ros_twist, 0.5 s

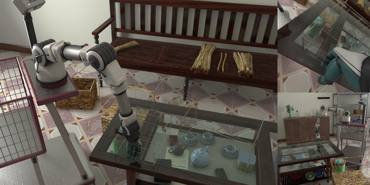R 526 -554 44, -33 -28 -90, 68 59 -44, 32, tips 15 17 124, 22 64 124, 4 64 123, -14 64 120. Camera 92 -1503 1155, 38 74 -55, 89 -46 -1

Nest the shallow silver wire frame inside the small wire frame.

twist: {linear: {x: 0.000, y: 0.000, z: 0.000}, angular: {x: 0.00, y: 0.00, z: 0.00}}
gripper: {position: 0.007}
thumb: {thumb_x: 0.000, thumb_y: 0.000, thumb_z: 0.000}
index: {index_x: -0.005, index_y: -0.043, index_z: -0.023}
middle: {middle_x: 0.001, middle_y: -0.039, middle_z: -0.026}
ring: {ring_x: 0.007, ring_y: -0.040, ring_z: -0.025}
